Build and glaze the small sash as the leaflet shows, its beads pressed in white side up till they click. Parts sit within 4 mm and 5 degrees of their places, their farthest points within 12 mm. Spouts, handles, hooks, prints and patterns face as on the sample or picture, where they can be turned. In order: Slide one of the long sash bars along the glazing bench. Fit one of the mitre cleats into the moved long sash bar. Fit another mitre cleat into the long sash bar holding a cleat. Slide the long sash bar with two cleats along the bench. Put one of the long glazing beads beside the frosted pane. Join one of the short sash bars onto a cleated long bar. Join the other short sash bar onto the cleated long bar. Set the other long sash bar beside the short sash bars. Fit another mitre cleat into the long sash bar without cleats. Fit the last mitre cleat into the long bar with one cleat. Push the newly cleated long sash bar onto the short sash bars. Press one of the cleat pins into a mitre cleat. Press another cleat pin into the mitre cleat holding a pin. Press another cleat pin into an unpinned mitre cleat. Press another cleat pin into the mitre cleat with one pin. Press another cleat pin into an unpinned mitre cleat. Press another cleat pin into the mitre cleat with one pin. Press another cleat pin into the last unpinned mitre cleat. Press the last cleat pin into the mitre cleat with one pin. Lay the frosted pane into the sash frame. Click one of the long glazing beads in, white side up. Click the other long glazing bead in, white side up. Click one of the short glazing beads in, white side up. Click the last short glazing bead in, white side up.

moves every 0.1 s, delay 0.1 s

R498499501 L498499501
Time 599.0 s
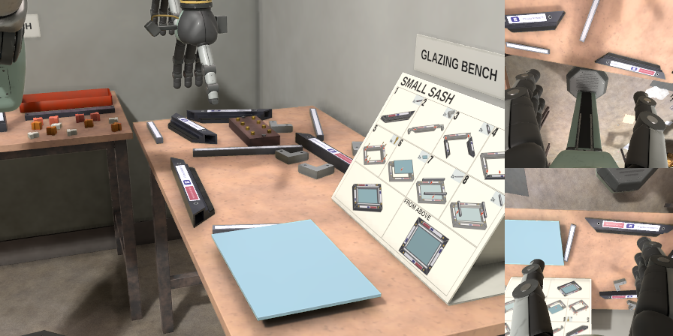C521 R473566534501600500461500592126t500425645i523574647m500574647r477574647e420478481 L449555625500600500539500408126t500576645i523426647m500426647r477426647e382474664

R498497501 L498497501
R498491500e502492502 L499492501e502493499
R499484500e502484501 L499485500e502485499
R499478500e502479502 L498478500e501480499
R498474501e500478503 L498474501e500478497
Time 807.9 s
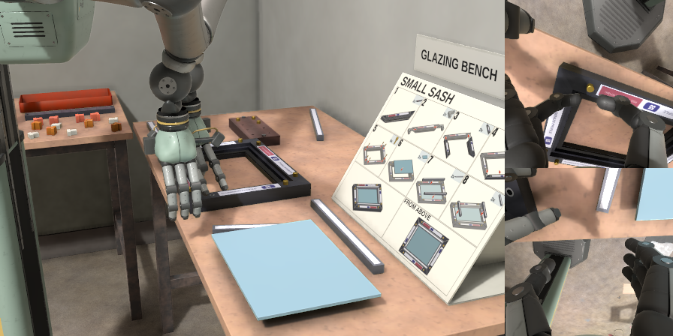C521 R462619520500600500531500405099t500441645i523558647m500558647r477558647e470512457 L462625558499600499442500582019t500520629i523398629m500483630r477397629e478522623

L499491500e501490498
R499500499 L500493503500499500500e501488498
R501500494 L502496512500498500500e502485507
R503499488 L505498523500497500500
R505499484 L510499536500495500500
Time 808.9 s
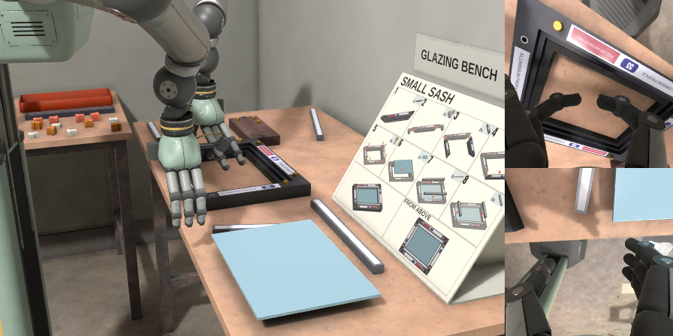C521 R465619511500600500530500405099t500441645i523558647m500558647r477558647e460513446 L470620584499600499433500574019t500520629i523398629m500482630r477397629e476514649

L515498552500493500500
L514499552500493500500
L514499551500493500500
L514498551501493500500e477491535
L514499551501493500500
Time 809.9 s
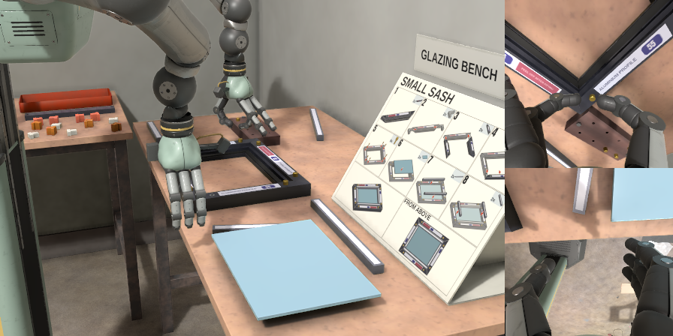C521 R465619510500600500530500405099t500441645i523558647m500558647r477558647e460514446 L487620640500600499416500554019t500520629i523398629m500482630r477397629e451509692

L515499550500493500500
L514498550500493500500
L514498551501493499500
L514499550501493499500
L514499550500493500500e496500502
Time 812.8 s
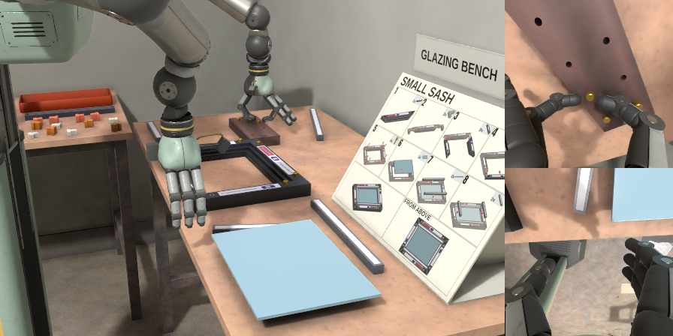C521 R465619511500600500530500405099t500441645i523558647m500558647r477558647e460514446 L503632692500600500405500532018t500519629i523398629m500483630r477397629e443514698

Lt500496500m500505500
Lt500497500m500505500
Lt500497500m500505500
Lt500500498m500502498r500501501
Lt500498498i500502502m500504497r500504504
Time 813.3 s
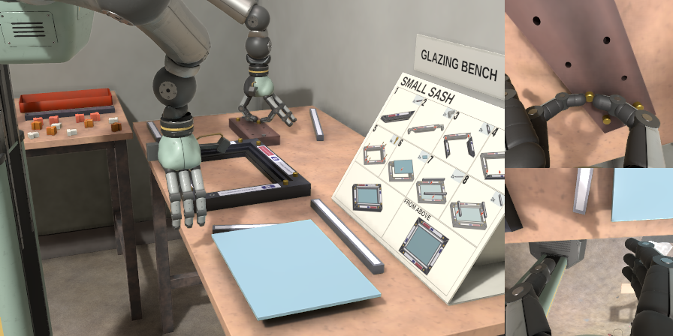C521 R465619510500600500530500405099t500441645i523558647m500558647r477558647e460514446 L503632692500600500405500532007t500514630i523398629m500489631r477397629e443515698

L499498499t500496498i500504503m500506497r500506505
L499496499i500504504
L499492500i500503503
L499488500t500496498i500505504m500506497r500505503
L499485499t500495497i500504503m500507496r500506504
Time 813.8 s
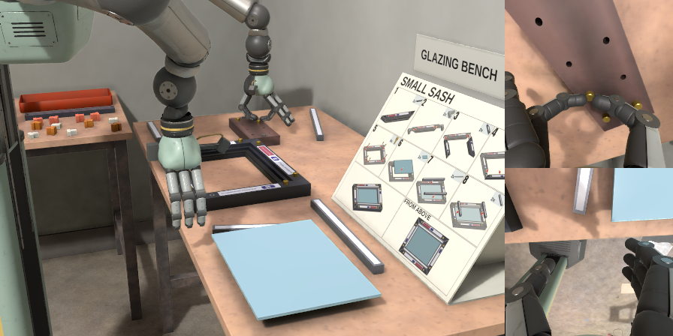C521 R465619511500600500530500405099t500441645i523558647m500558647r477558647e460514446 L503631692500600500405500532006t500513629i523401633m500490631r477403634e442514699

L499484499m500508496r500507504
L499486500t500494497i500500499m500509495r500505504
L498489500t500493496i500499499m500510494r500505503
L498493493499501501500i500499499m500511494r500505503
L496497483500502501500t500492495i500499499r500506503e506497497
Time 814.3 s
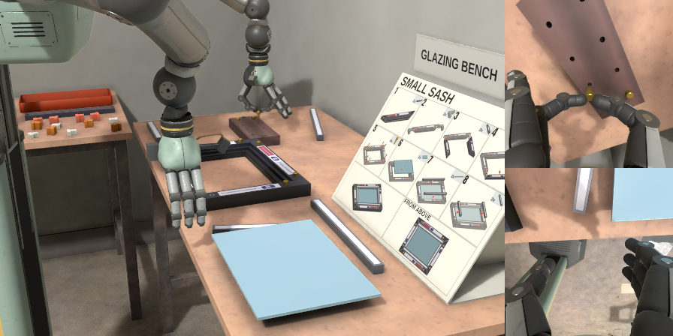C521 R465619510500600500530500405099t500441645i523558647m500558647r477558647e460514446 L503624692500600500405500532006t500513629i523410639m500490631r477411639e440511700

L493499470500504500500i500499499m500512493r500506503e505496497
L491499457500506500500r500506503e507498496
L489498451500506500500e509499494
L489498448500506500500i500497498r500503502e512501492
L489499448500507500500e515502489
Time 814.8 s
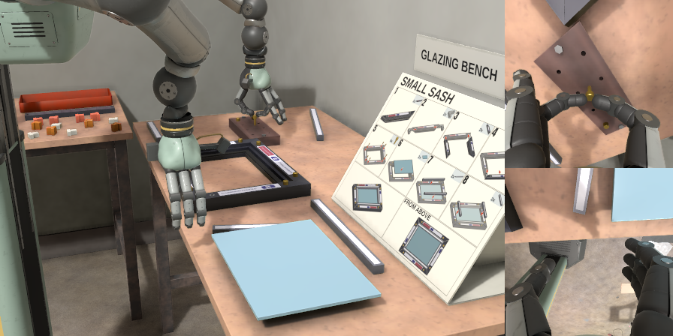C521 R465619510500600500530500405099t500441645i523558647m500558647r477558647e460514446 L499623674499600499408500539006t500513629i523414642m500490631r477420644e442509699

L489500447500507500500e519501486
L489499449500506500500e520501484
L489499449500507500500e522501481
L489499448500507500500
L489499449500507500500
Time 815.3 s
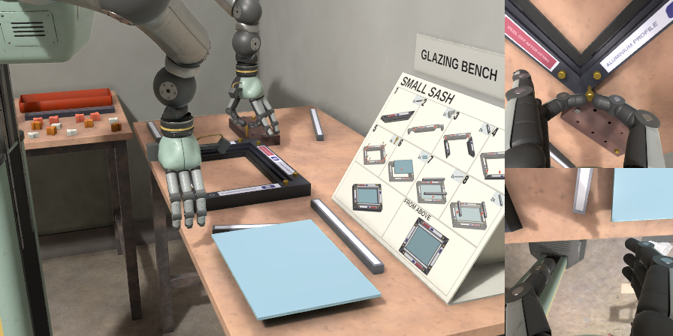C521 R465619510500600500530500405099t500441645i523558647m500558647r477558647e460514446 L493623645500600500414500551006t500513629i523414642m500490631r477421645e452509691

L488499448500507500500
L489499447500507500500e526504467
L489499449500506500500e525503465
L489499448499507500500e524503462
L489499449500507500500e521507462
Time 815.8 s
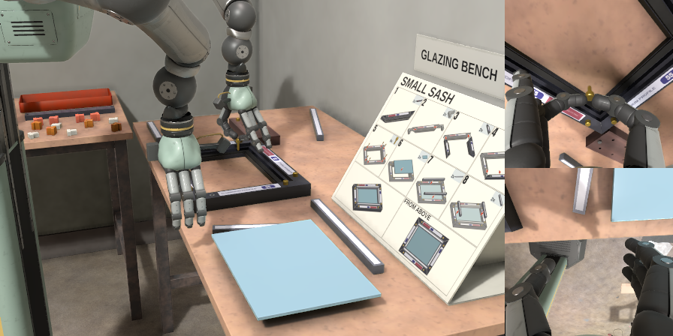C521 R465619510500600500530500405099t500441645i523558647m500558647r477558647e460514446 L488622616499600500421499561005t500513629i523414642m500490631r477421645e465512675

L490498449500506499500e520506458
L489499449500506499500
L489499449500507500500
L489499449499507500500
L489499448499507500500e510505451
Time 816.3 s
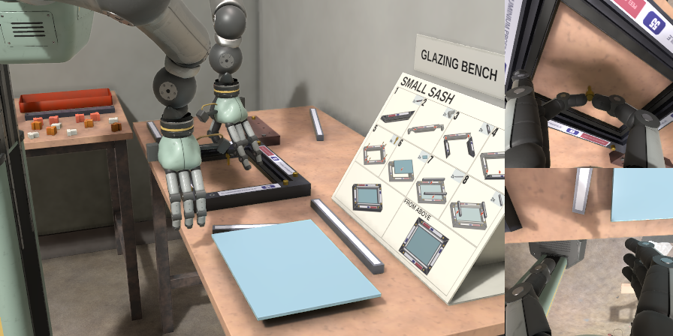C521 R465619510500600500530500405099t500441645i523558647m500558647r477558647e460514446 L482622588500600500430500571005t500513629i523414642m500490631r477421645e475515652

L489499451500506500500e507504451
L489499451500506499500e504504451
L490499456500506499500e501504456
L492499464500505500500e499503464
L494499475499504500500
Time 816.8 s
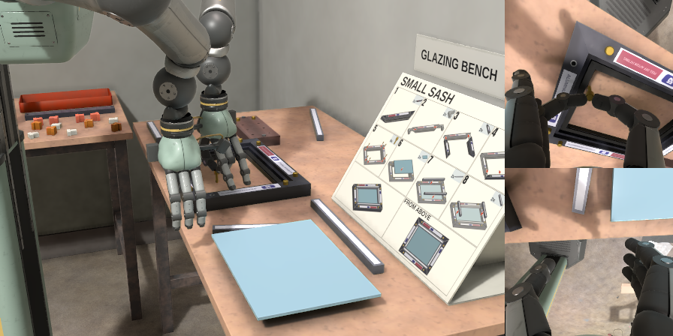C521 R465619510500600500530500405099t500441645i523558647m500558647r477558647e460514446 L476622560500600501439500579005t500513629i523414642m500490631r477421645e478517626

L495499483
L497499491
L498500497500501500500
hold
hold
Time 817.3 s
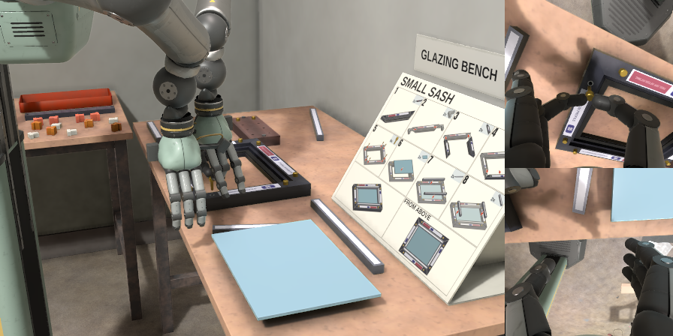C521 R465619510500600500530500405099t500441645i523558647m500558647r477558647e460514446 L475622551500600500442500582005t500513629i523414642m500490631r477421645e478518617

hold
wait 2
L499499502
hold
L499499502
hold
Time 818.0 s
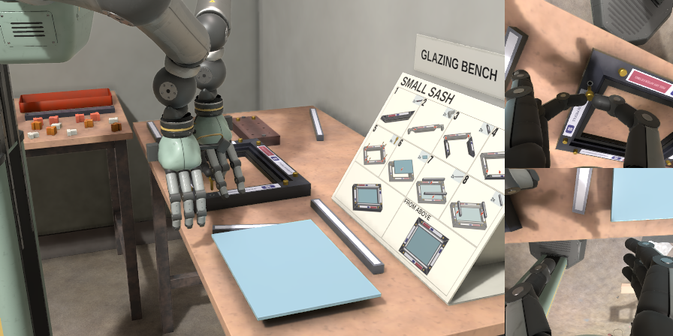C521 R465619510500600500530500405099t500441645i523558647m500558647r477558647e460514446 L475622552500600500442500582005t500513629i523414642m500490631r477421645e478518618

hold
L499500501
L498502501
L498504501
L498505500
L498505501
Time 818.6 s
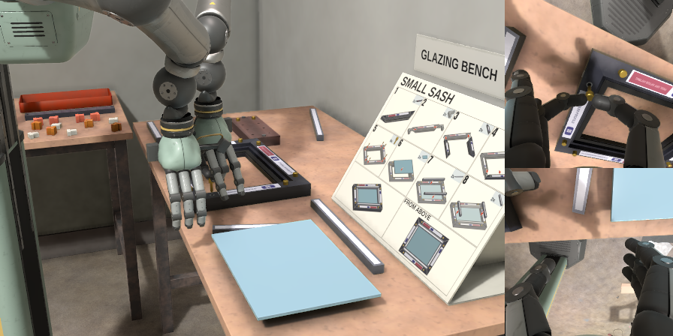C521 R465619510500600500530500405099t500441645i523558647m500558647r477558647e460514446 L474623552500600500442500582005t500513629i523414642m500490631r477421645e478519618

L499504502
L500503502
L500503501
L499503501
L499503500
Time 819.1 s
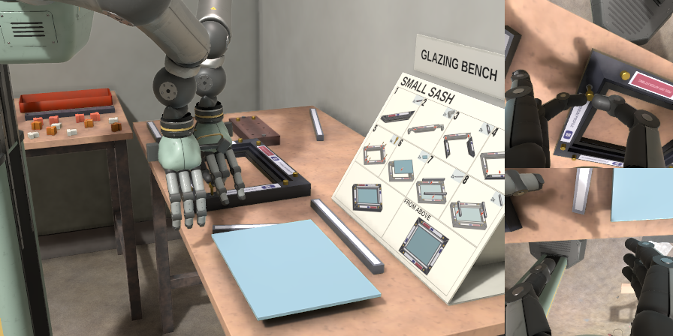C521 R465619510500600500530500405099t500441645i523558647m500558647r477558647e460514446 L475626552500600500442500582005t500513629i523413642m500490631r477421645e478520617

L499503500
hold
L499499501
hold
hold
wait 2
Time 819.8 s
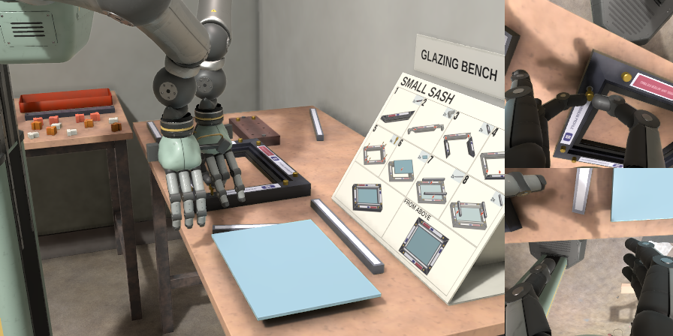C521 R465619510500600500530500405099t500441645i523558647m500558647r477558647e460514446 L475627552500600500442500582005t500513629i523413642m500490631r477421645e477521617

hold
Lt500493496i500498499m500510494r500501500
L499498501t500497499i500499500m500504498
Lt500501500m500499500r500499500
Lr500499500
Lt500502500
Lt500503500i500495497m500496500r500494497
L499497501499500501500t500504500i500494496m500495500r500487492
L499494501t500497500i500484488m500502500r500477485
